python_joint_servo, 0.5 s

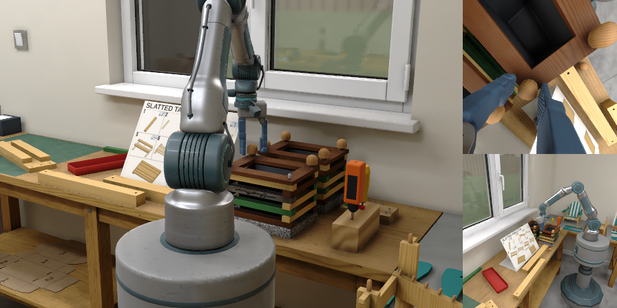R joints 0 26 103 0 51 -16, 560 3 186, -1 0 -100, -28 96 1, 43. Torso joints 133. Base. Camera -1130 -325 647, 94 21 -27, 22 -98 0
arm.servo_j([-0.004, 0.461, 1.804, 0.003, 0.885, -0.282])
arm.gripper.move(0.043)
torso.move(0.133)
base.move(0.000, 0.000, 0.000)

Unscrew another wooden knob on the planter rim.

arm.servo_j([0.008, 0.501, 1.735, -0.001, 0.907, 0.930])
